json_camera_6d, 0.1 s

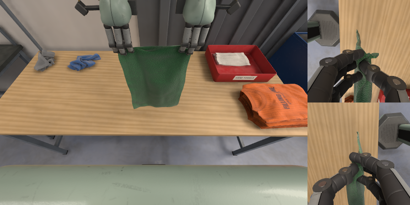R 113 -178 409, 0 54 84, 0 84 -54, 4, tips 0 -9 144, 23 -6 143, 0 13 147, -23 2 146. L -95 -176 410, 0 54 84, 2 -84 54, 3, tips 0 11 144, 23 0 145, 0 -10 146, -23 2 145. Base. Head 0 57. Camera 1493, 0 -54 -84
{"right": {"position": [0.113, -0.178, 0.409], "rotation": [1.000, 0.005, 0.001, -0.004, 0.842, -0.540], "gripper": 0.004, "thumb": [0.000, -0.009, 0.144], "index": [0.023, -0.006, 0.143], "middle": [0.000, 0.013, 0.147], "ring": [-0.023, 0.002, 0.146]}, "left": {"position": [-0.095, -0.176, 0.410], "rotation": [-1.000, -0.012, 0.011, 0.016, -0.840, 0.542], "gripper": 0.003, "thumb": [0.000, 0.011, 0.144], "index": [0.023, 0.000, 0.145], "middle": [0.000, -0.010, 0.146], "ring": [-0.023, 0.002, 0.145]}, "base": [0.000, 0.000, 0.000], "head": [0.000, 1.000]}

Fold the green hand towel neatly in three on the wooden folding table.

{"right": {"position": [0.112, -0.168, 0.402], "rotation": [1.000, 0.006, 0.001, -0.004, 0.840, -0.542], "gripper": 0.000, "thumb": [0.000, 0.001, 0.139], "index": [0.023, -0.006, 0.143], "middle": [0.000, 0.005, 0.144], "ring": [-0.023, -0.003, 0.144]}, "left": {"position": [-0.097, -0.166, 0.403], "rotation": [-1.000, -0.012, 0.011, 0.016, -0.838, 0.545], "gripper": 0.000, "thumb": [0.000, 0.000, 0.139], "index": [0.023, 0.002, 0.143], "middle": [0.000, -0.003, 0.144], "ring": [-0.023, 0.005, 0.143]}, "base": [0.011, 0.000, -0.001], "head": [0.000, 1.000]}
